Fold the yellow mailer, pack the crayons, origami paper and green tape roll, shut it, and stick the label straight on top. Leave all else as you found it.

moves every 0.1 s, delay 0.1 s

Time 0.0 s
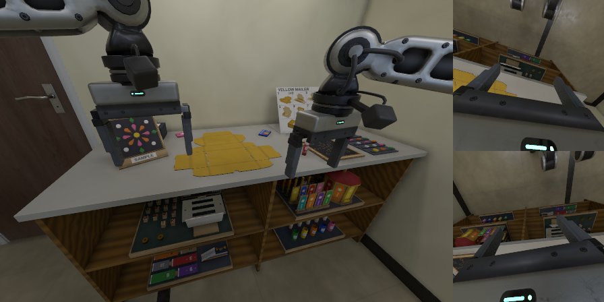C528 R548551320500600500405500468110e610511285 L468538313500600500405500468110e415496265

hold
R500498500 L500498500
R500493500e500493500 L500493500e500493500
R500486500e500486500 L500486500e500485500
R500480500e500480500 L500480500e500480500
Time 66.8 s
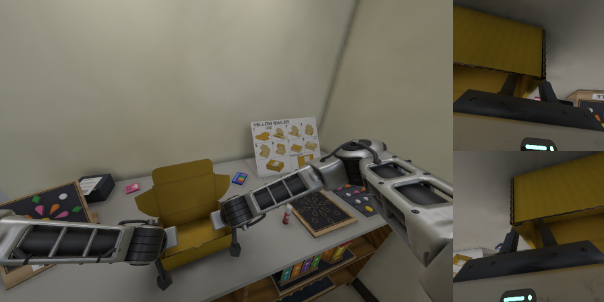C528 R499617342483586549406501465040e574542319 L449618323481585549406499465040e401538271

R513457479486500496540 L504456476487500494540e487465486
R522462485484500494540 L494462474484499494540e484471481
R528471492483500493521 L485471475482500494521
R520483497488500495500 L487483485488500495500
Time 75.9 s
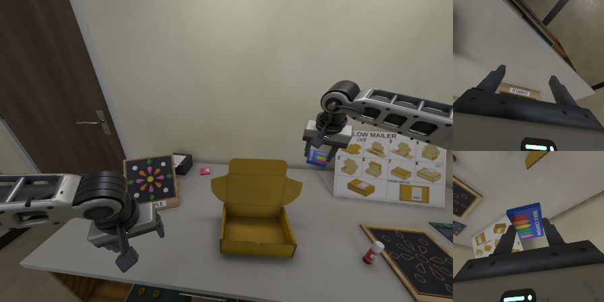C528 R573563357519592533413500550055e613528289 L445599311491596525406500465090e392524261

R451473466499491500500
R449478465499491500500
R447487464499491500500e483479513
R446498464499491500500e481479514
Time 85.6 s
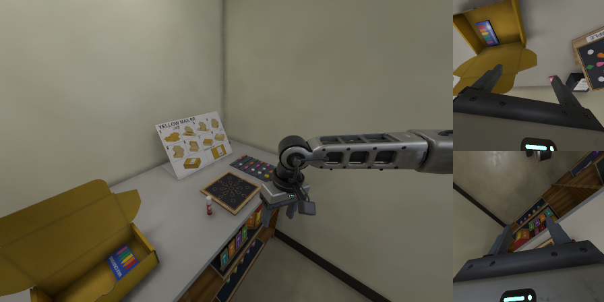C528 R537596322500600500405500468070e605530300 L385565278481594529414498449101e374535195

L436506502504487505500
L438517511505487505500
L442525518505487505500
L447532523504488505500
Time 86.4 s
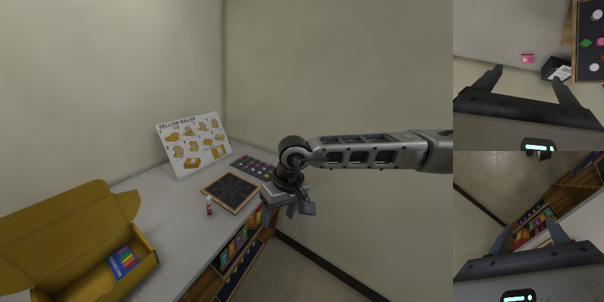C528 R537596322500600501405500468070e605530300 L339585291459586529438497421101e373534206

L461545530505488505500e499501548
L462546531505488505500e503506554
L466544529505489505500e506513555
L480528519503493504500
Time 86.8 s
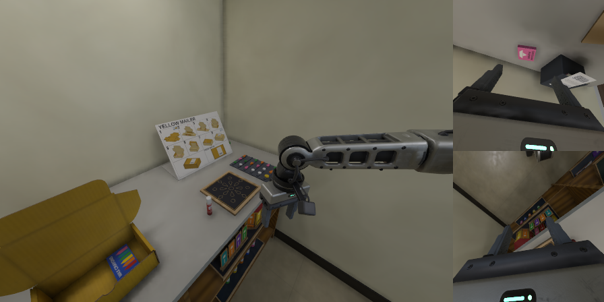C528 R537596322500600501405500468070e605529300 L322604303448582526454499411101e374536228

L493510508
hold
L500500501501500500500
hold
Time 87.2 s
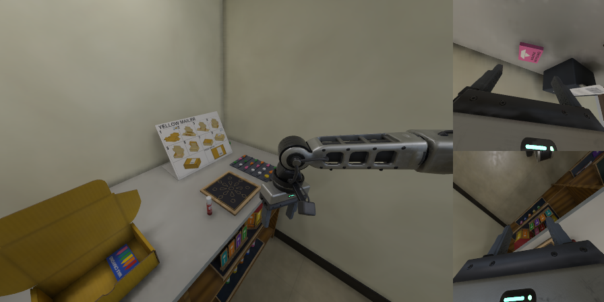C528 R537596322500600500405500468070e605530300 L319609307445580525458500409101e374538231

L500503500500500500487
L496511502500499500500
L492522505500498500500
L491527507
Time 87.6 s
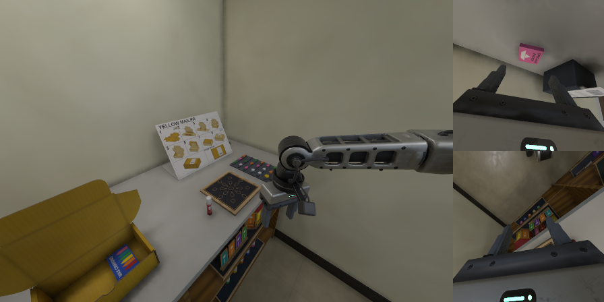C528 R537596322500600500405500468070e605530300 L317612307445580525459500409088e375540234

L491527506500499500500
L494524503500499500500
L498520501
L500511500500500500497
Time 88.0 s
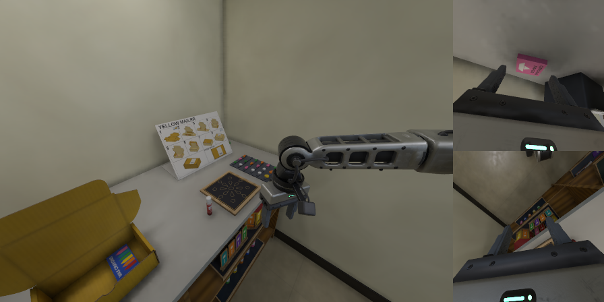C528 R537596322500600500405500468070e605530300 L314623309445580524460500408088e378548241

hold
L500500500
L500500500500500500468
hold
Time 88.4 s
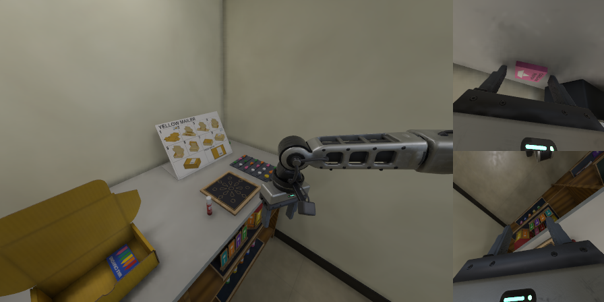C528 R537596322500600500405500468070e605530300 L314625309445580524460500408071e379548241

L500501500
L500501500500500500496
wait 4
L500490500
L501478498e495483489
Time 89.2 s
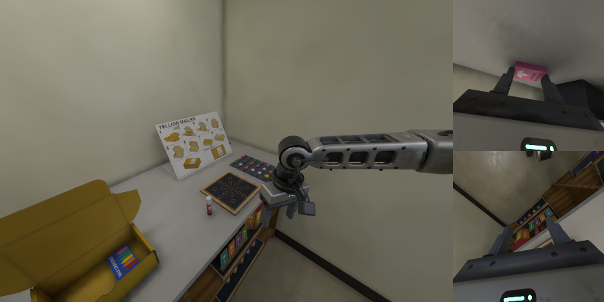C528 R537596322500600500405500468070e605530300 L315625309445580524460500408055e378547241

L507465485500501500500e487472471
L515460470499502499500e485473447
L522455464499502498500e487483437
L527452468500503499500e494488439
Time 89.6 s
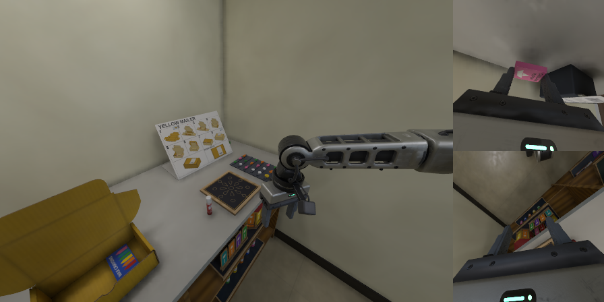C528 R537595322500600500405500468070e605529300 L319610301446581524458500409055e373537222

L531451473499503499500
L535451477499503499500
L539452481499503499500
L542454485499503499500
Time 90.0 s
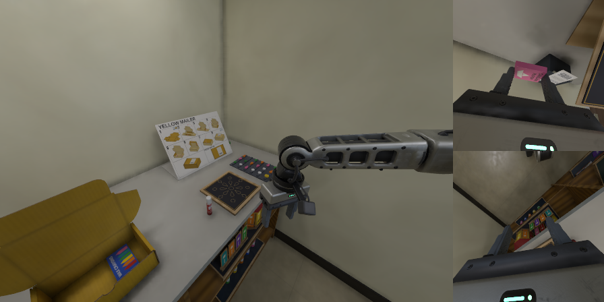C528 R537596322500600500405500468070e605530300 L333589290448581527454500411055e373536203

L545456490499502498500
L548457493499502498500
L550459496499503499500
L552462499499503499500
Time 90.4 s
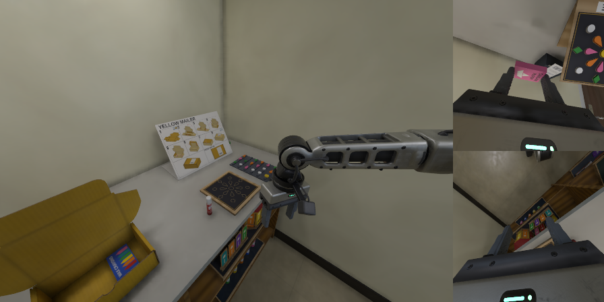C528 R537596322500600500405500468070e605530300 L352570285451583528451500413055e373535199

L555466503498503499500
L557470506498503499500e499477524
L559475508499503499500e501472528
L560480509499502498500e504470533
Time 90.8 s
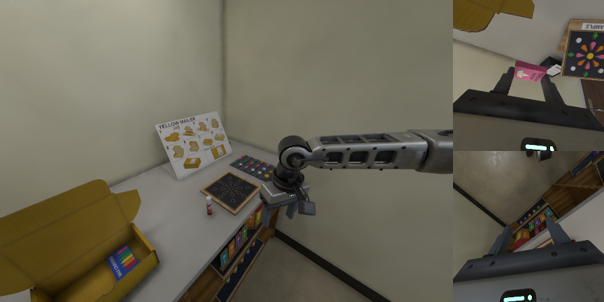C528 R537596322500600500405500468070e605529300 L375557286453583529447499415055e373527208

L562490511499503498500e507471539
L562500513499503499500e510473543
L558516513499503499500e511480544
L551532511499503498500e511490542
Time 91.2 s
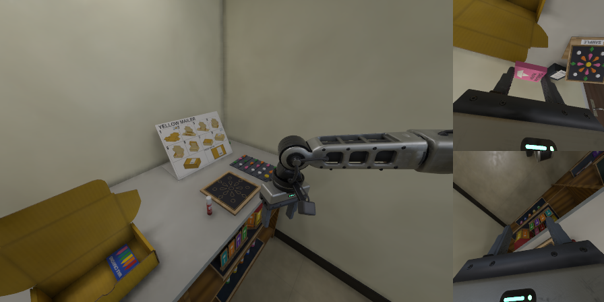C528 R537596322500600500405500468070e605530300 L401554291455584529444499417055e377515226

L538547507499503498500e507502534
L526557503500503498500e504513527
L514562499500503498500e499523518
L505563496499503498500e495530510
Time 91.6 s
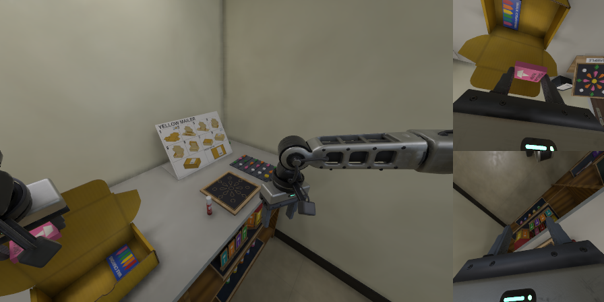C528 R537596322500600500405500468070e605529300 L416575293458585530441499419055e379520238

L498563493499503498500
L494560492500503499500
L495539494500502499500
L498514497
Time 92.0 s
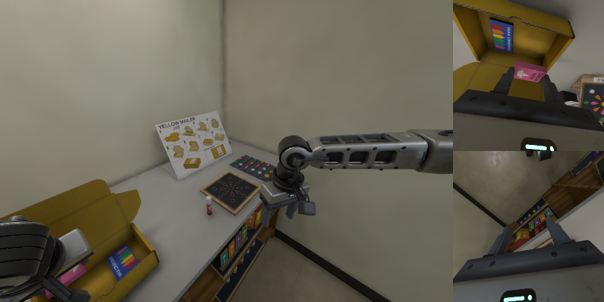C528 R537596322500600500405500468070e605530300 L415601290461587531438500422055e377532238

hold
hold
hold
hold
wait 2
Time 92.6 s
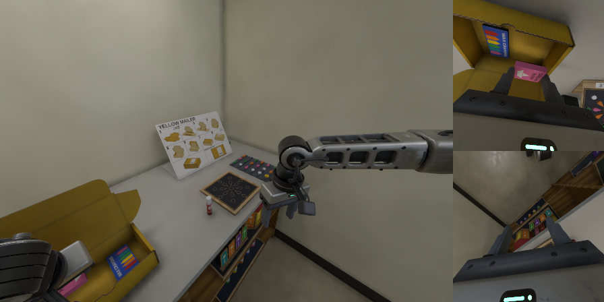C528 R537596322500600500405500468070e605530300 L415602290461587531437500422055e377533238

hold
L494518505
L488537510
L483545513500499500500e501517506
L482540513e502513507
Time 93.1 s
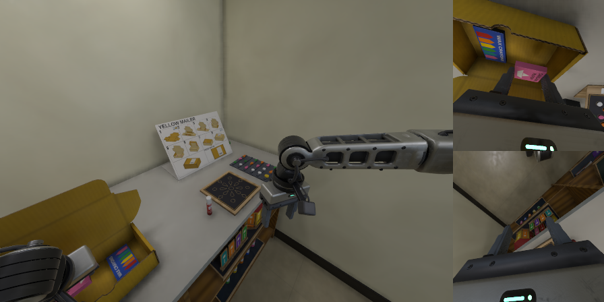C528 R537596322500600500405500468070e605530300 L410614294461587531438500422055e377538240

L489529508
L496518503
L500508500
L500502500500500500511
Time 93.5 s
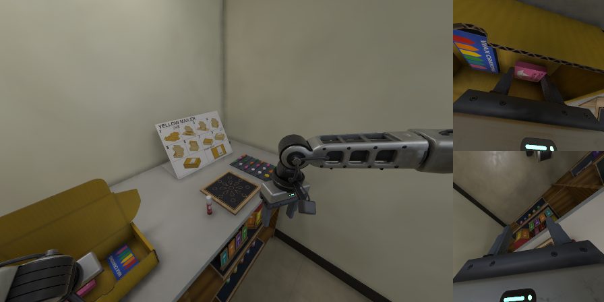C528 R537595322500600501405500468070e605529300 L407623296461587531438500421055e378541241

hold
L500500500
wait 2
L502485499
L504470496499499499504
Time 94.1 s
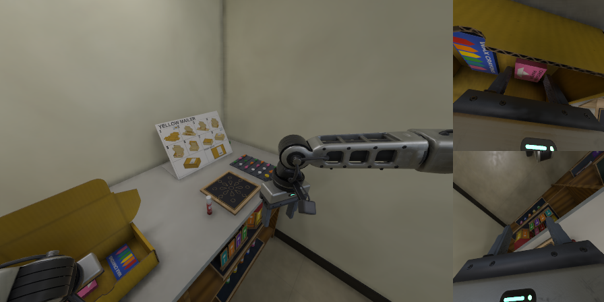C528 R537595322500600500405500468070e605529300 L407622296461587530438500421066e378540241

L511457484495495492500
L516452471490491485500e492476473
L510450462487490481500
L501454460487490481500
